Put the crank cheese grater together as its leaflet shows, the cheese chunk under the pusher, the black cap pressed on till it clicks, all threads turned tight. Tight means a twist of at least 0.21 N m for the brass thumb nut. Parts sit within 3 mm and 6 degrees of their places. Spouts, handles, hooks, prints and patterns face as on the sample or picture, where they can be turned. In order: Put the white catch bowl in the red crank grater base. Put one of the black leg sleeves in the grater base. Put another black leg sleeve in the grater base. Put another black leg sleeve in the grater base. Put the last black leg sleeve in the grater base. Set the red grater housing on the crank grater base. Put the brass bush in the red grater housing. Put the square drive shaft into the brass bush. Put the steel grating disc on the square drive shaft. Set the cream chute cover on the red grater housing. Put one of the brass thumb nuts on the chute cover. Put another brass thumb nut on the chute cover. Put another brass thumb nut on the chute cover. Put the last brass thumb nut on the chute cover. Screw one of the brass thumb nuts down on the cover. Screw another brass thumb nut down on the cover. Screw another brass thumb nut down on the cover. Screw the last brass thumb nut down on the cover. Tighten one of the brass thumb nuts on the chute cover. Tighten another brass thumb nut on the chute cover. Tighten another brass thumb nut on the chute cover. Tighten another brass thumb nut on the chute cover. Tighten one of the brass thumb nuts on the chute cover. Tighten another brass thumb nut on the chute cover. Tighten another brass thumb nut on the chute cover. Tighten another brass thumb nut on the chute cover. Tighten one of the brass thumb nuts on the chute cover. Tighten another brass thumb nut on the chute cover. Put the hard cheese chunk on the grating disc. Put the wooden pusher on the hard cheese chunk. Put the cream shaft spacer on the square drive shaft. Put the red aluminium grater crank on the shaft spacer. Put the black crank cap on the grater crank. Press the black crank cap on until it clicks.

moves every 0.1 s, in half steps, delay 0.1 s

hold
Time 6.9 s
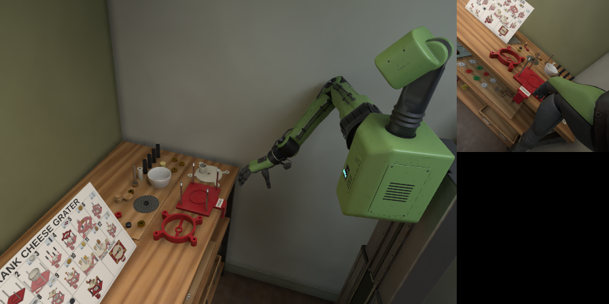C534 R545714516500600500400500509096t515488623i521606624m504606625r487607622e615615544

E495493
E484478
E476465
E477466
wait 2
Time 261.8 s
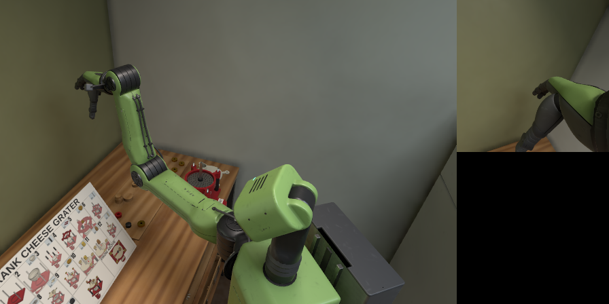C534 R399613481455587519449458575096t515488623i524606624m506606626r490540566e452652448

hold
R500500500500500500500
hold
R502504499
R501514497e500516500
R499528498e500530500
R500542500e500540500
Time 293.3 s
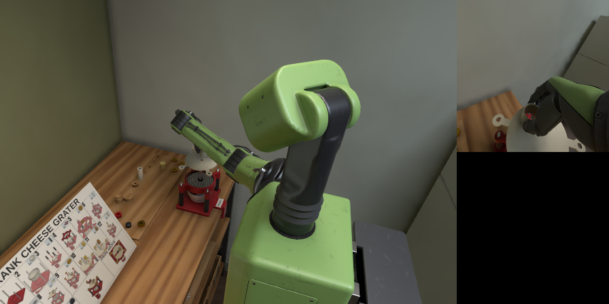C534 R490684529492595530596499529031t516522624i524568625m506569625r490543556e521645453

hold
hold
R499500497
R497500498
hold
R498498499
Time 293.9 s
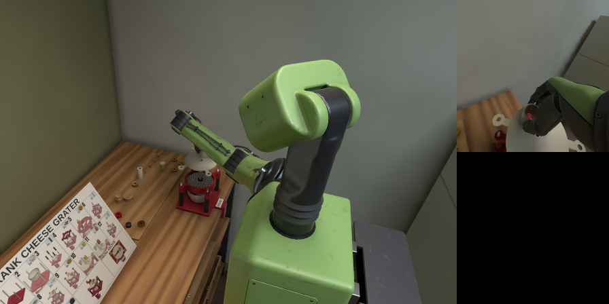C534 R490684529491595530596499529031t516522625i524568625m506569625r490543556e521646453

hold
hold
hold
R498498499500498500500t501522494
R498498499501496498500
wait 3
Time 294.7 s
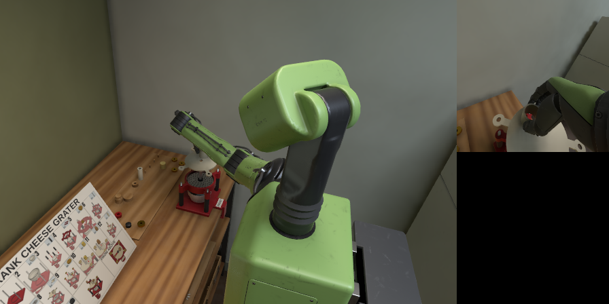C534 R490684529491595531595499531031t516522624i524568625m506569625r490543556e522646453

hold
hold
R500502500
R500508500e500508500
R498512499e500514500
R498508499
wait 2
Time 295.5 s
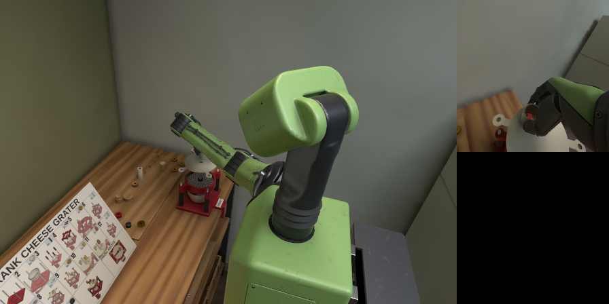C534 R490686529491595531595499531031t516522624i524568625m506569625r490543556e522648453

hold
hold
hold
R498508499e500508500
R498522499e500524500
R501538498e500538500
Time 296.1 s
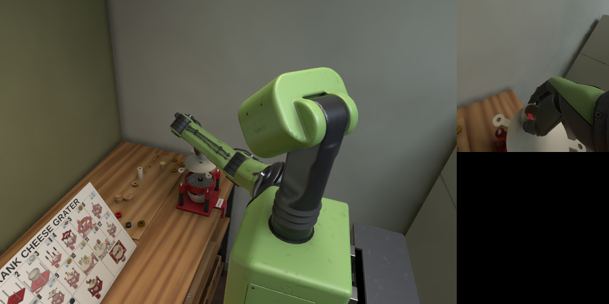C534 R490688529491595531595499531031t516522624i524568625m506569625r490543556e521650453

R500546500e500544500
R500546500e498544499
R498538499e499542502
R498522499e499528502
hold
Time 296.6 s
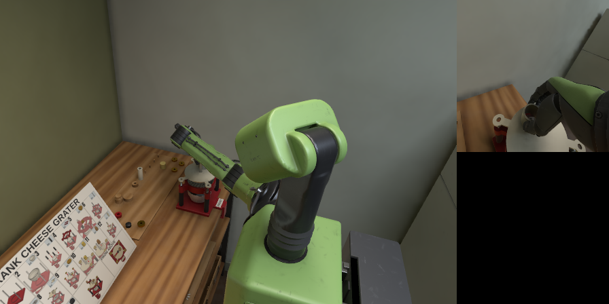C534 R490699529491595531595499531031t516522624i524568625m506569625r490543556e522660453

R500496500t500521494
hold
hold
hold
R500508500497502501500
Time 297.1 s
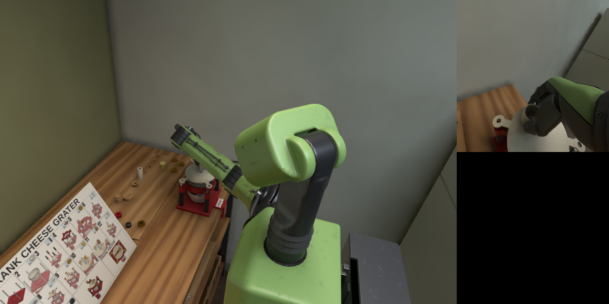C534 R490699529491595531595499531031t514522624i524568625m506569625r490543556e522661453

R501514498
R500510500t503522495
hold
hold
hold
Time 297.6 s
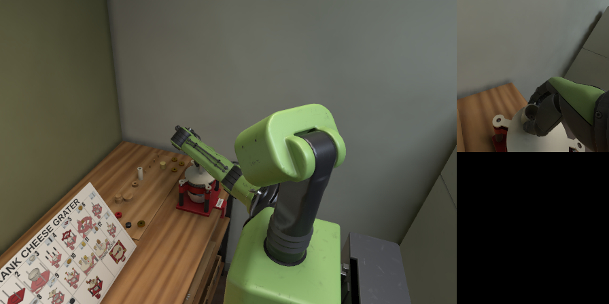C534 R490701529491595530595499530031t515522625i524568625m506569625r490543556e521661453

hold
R500498500499504502500
R500498500501508503500
hold
hold
hold
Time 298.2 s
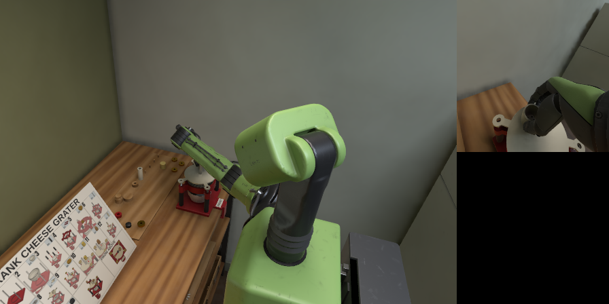C534 R490701529491595530596501527031t515522625i524568625m506569625r490543556e520661453

hold
hold
R498498499498498499500
R498500499497496498500
hold
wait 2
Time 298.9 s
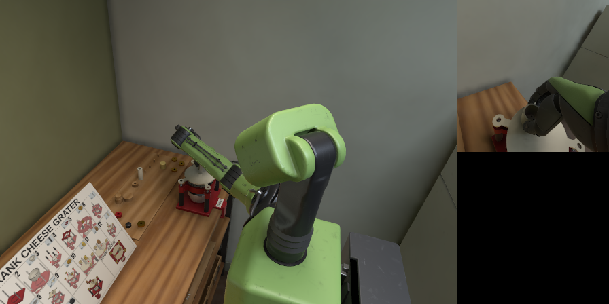C534 R490701529491595529596500529031t515522625i524568625m506569625r490543556e520661453

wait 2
R499502497
R499508497e500510500
R498514499e500516500
R500510500
hold
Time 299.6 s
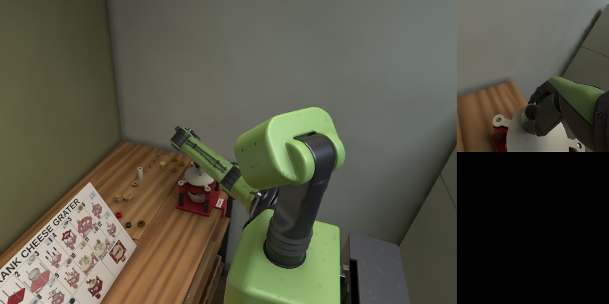C534 R490703529491595529596500529031t515522625i524568625m506569625r490543556e520663453

hold
hold
hold
hold
R500504500
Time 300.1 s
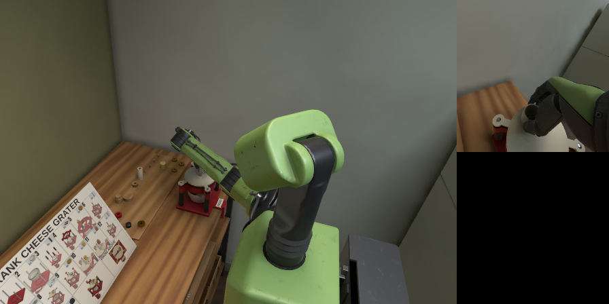C534 R490703529491595529596500529031t515522625i524568625m506569625r490543556e520663453

R498512499e500514500
R498518499e500522500
R500514500e500518500
hold
hold
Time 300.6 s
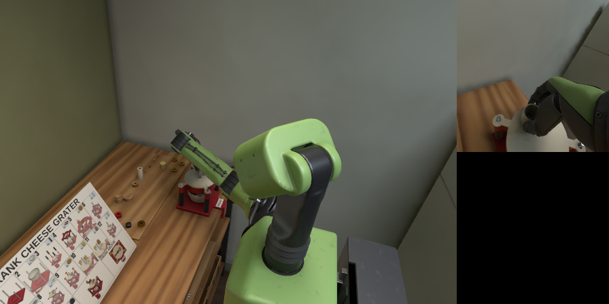C534 R490706529491595529596500529031t515522625i524568625m506569625r490543556e520666453

Rt502521495m500490497
R498502499t501510498i499495499m500495499
Rt500499500i500501500m500501500
Rt500498500i500501500m500501500
Rt500497500i500502500m500502500
Rt500497500i500503500m500503500
Rt500493500i500510500m500509500r500499503
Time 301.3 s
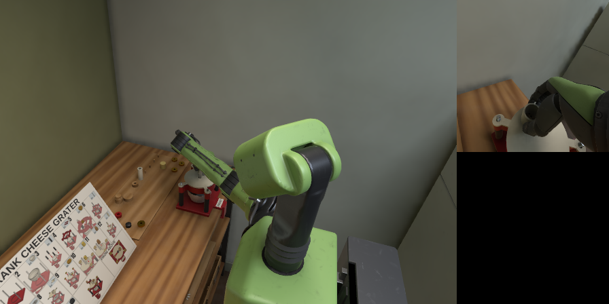C534 R490706529491595529596500529038t515519625i524571625m506572626r490543556e520666453

Ri500510500r500499505
Ri500507500r500499505
Rt500499500r500499506
Rr500499505
R500492500r500499504
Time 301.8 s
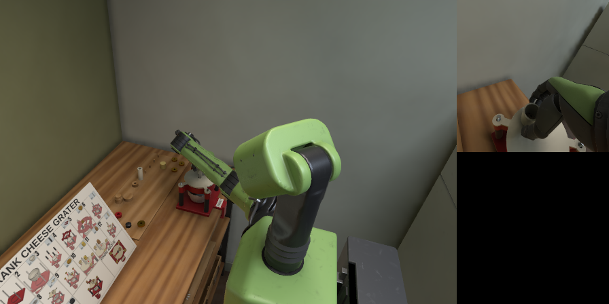C534 R490706529491595529596500529052t515513625i524580626m506580626r490541563e520666453

R500484500
R500472500500502500500
R500462500
R500448500500498500500
R500434500501494498500
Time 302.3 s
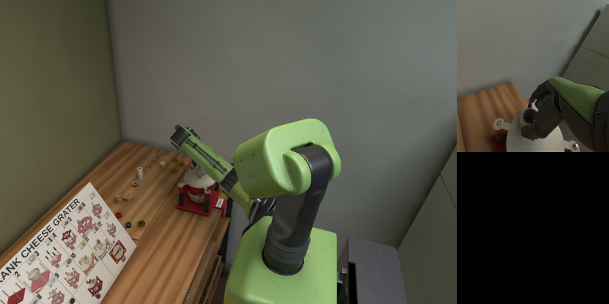C534 R490700529491595529596500528052t515513625i524580626m506580626r490541566e520664454

R499424502502488497500
R499418502503478492500
R500422500504476490500
R501434498504478490500
R499450497503482492500
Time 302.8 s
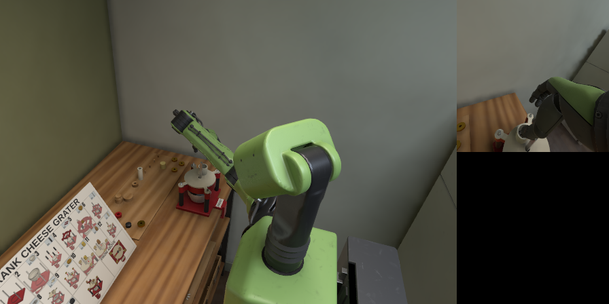C534 R490678529492595530589493545052t515513625i524580626m506580626r490541566e524658458

R499464497503486492500
R499478497
R501490498501498498500
hold
hold
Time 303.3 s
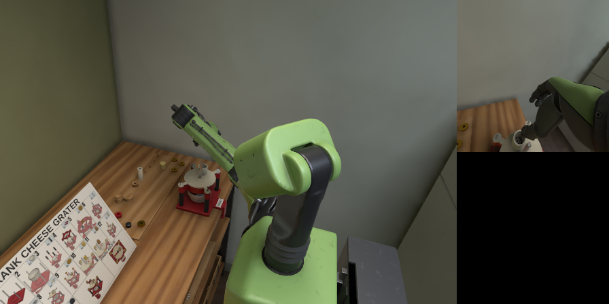C534 R490673529493595531586490550052t515513625i524580626m506580626r490541566e526657458

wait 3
Rt500497500i499504501m500495497
Rt500489501i496513501m499481487
Rt500480500i495517500m499469469
Rt500479498i494519497m501471456
Rt500486497i495513497m501484465
Ri496507498m501496481
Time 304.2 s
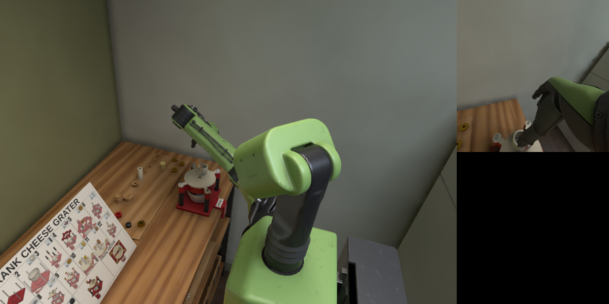C534 R490673529493595531586490550064t515494625i519599626m505548594r490541566e526657458

Rm500499494
Rt500499500m500500498
hold
hold
R488510497500494500500t500509501i500496501
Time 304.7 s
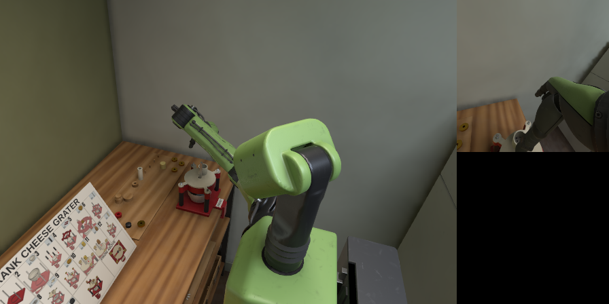C534 R490673529493595531586490550072t515488623i515606624m506543575r490541566e526657458

R474524493498488499500t500512502i500488502
R459536486498482499500t500513501
R450544483498476499500t500512500i500487500
R439552476498470499500t500510500i500489500
R434560470498466499500t500511500i500489500
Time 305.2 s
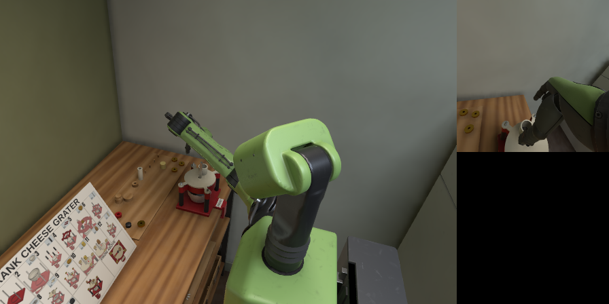C534 R482680526490595528579490561050t515503625i515592626m506543574r490541566e524661456

R432564465497466501500t500501500i500498500
R433564460499466502500t500506500i500495500m500500499
R432564455498464503500t500501500i500497500m500500499
R435564450496464502500t500503500i500495500m501500500
R435562445496466502500t500503500i500496500m500500501
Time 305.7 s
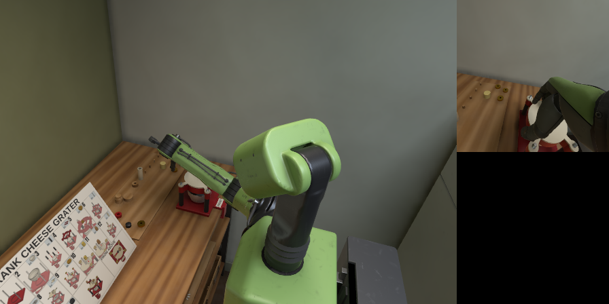C534 R463698515481596521553492584035t515512625i515581626m506544574r490541566e522675448

R437562442497466505500
R441560437497468505500t500499500i500499500
R445558433496468507500t501508499i501491499m500500498r500500499
R446556428497468508500t500502500i500499500m500500499r500500501
R450556426497468508500t500507499i500495499r500500499
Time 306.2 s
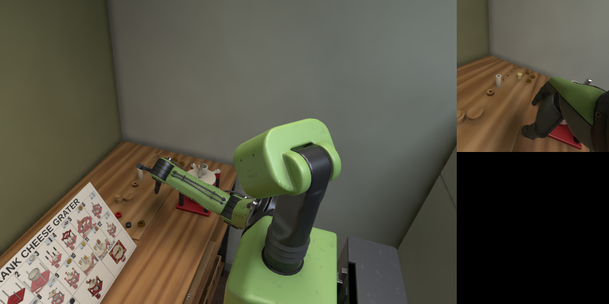C534 R448713500473595512528496596029t515515625i515576625m506544574r490541565e522683440

R452552423497470508500t499498500i499504500m500500501r500500501
R456548423496470510500
R464546433497474508500
R474546448497480505500
R483542471498486503500
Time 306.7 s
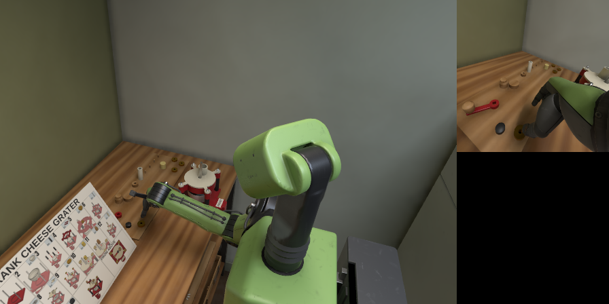C534 R437726480464593501501499600028t515517624i515576625m506543574r490540566e524693430

R493538489499492502500
R499522497
R500508500
hold
hold
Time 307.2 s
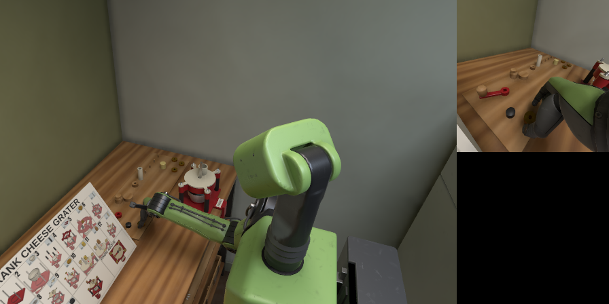C534 R435734476463593497494500600028t515517624i515577625m506543574r490541566e524695427

hold
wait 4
R500512500500498500500
R500524500502496501500
R501526498500496500500
R501518498500496500500
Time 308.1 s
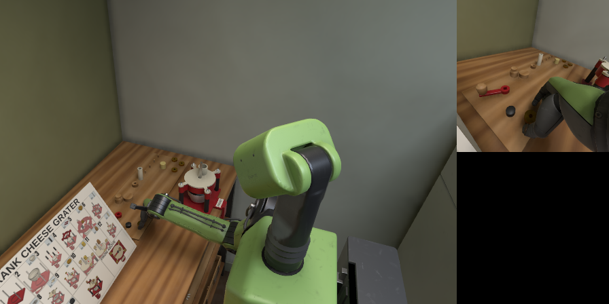C534 R434736476463593497492500600028t515517624i515577625m506543574r490541566e524696426

R500508500
hold
hold
Rt500506500i500495500
hold
hold
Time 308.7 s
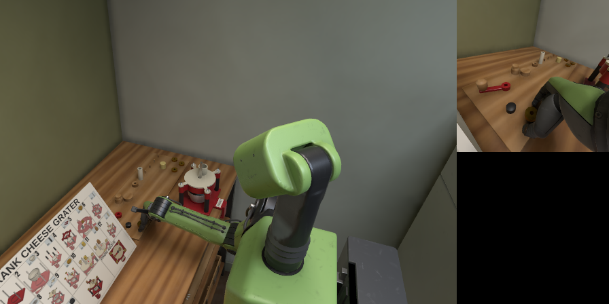C534 R435739476463593496491500600025t515519624i515574625m506543574r490541566e525696426

Rt500504500i500496500
Rt500504500i500496500
Rt500504500i500496500
Rt500504500i500495500
Rt500504500
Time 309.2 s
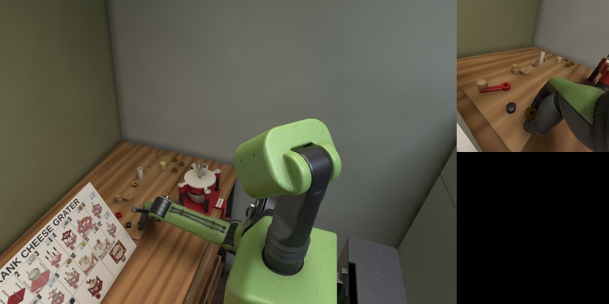C534 R435739476463593496491500600016t516525624i515569625m506543574r490541566e525696426

Rt499505500i500498500
Rt499503499i500497499
Rt500507498i501493498m500500498r500500498
Rt501510497i502488497m500500497r500500497
Rt501511497m500500497
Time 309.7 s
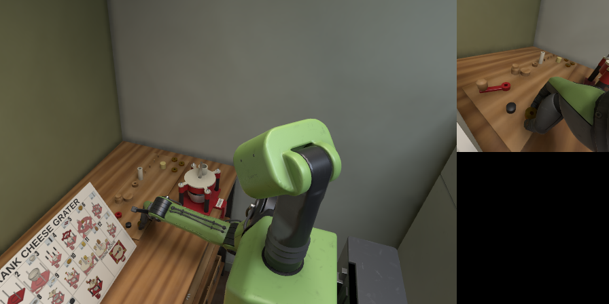C534 R434739476463593496491500600013t515527624i515567625m506543573r490541565e525696426

Rt501509498i501491498m500500497r500500497
Rt500505499i500495499m500500497r500500497
Rt500504499i500496499m500500497
R500496500m500500497r500500497
R500488500500502500500r500501498
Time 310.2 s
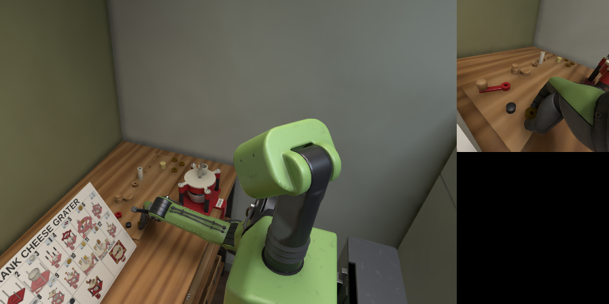C534 R435739476463593496491500600013t515527624i515567625m506544568r490541561e525696426

R500478500500504500500
R500470500500504500500
R498460503500506500500
R492446509500508500500
R482434522500510500500
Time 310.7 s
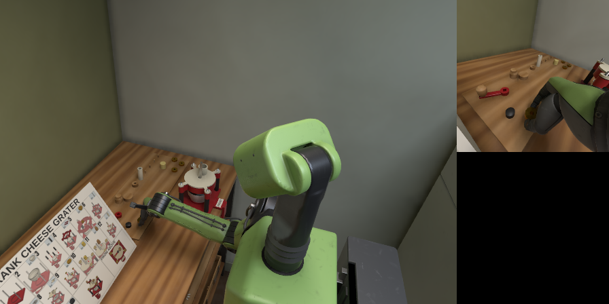C534 R434731477463593498495500600014t515527624i515567625m506544567r490541559e523694428

R468428539501512503500t501506499i500494499
R461424551499512502500t502507499i501493499m500501499r500501499
R462420554499512502500t502508498i501492498m500501498
R464416553498512503500t501509498i501491498m500501498r500501498
R468414551498512503500t500505499i500494499m500500498
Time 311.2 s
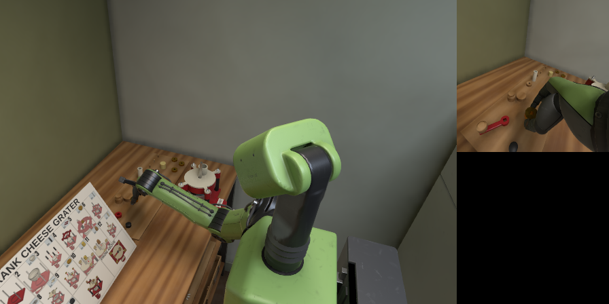C534 R426713487461592502505500600013t516527624i515566625m506544566r490542558e511687433

R474416545498512503500t500504499i500496499m500499500r499500500
R481426538496510502500m500500501r500499501
R486438529496508502500m500500502r500499502
R492454521498506503500
R497470512
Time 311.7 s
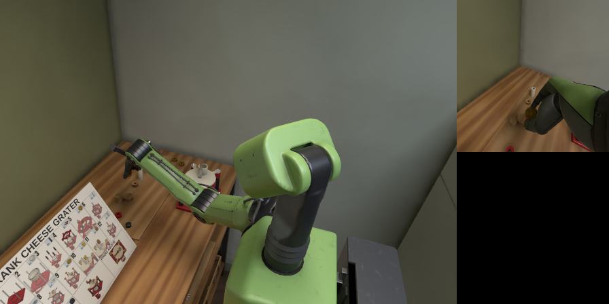C534 R419692499459591502515505599014t515527624i515567625m506544566r490542559e496672439

hold
hold
hold
hold
hold
B500500495
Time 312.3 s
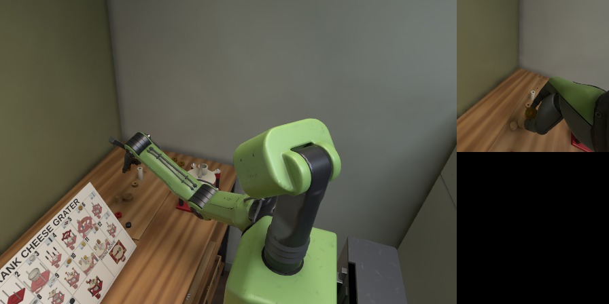C534 R419690500458591502516505599014t516527624i515567625m506544566r490542559e496672439

B500500482
B500500464
R503498502 B500500447
R505498503 B500500438
B500500437
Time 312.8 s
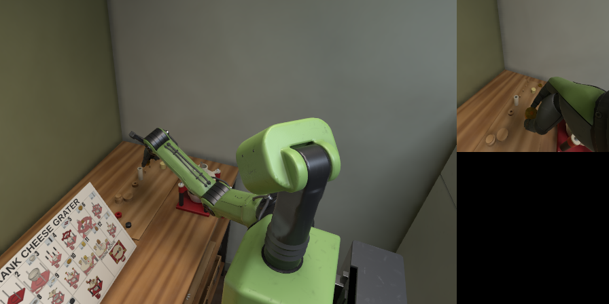C534 R440689513459591508527504596014t516527624i515567625m506544566r490542559e506672443

R500500500 B500500443
B500500454
R497498497 B500500471
R497498497
R495500496
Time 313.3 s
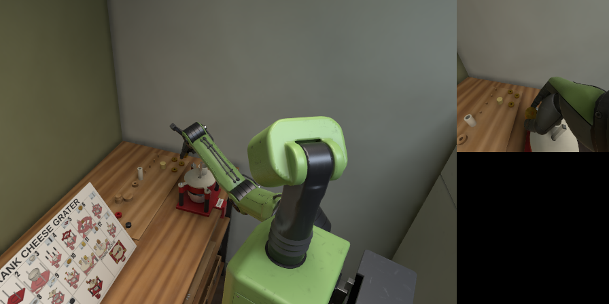C534 R471689528460591514543505590014t515527624i515567625m506544566r490542559e527671448

hold
hold
hold
hold
hold
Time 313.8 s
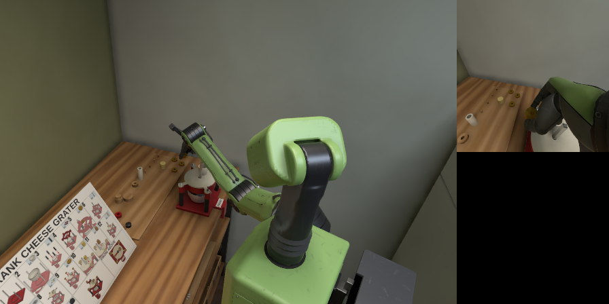C534 R470690528460591514542505591014t515527624i515567625m506544566r490542559e527672447

R500498500
hold
hold
R506506514501498498500
R515514529502498494500
R526522547502496492500
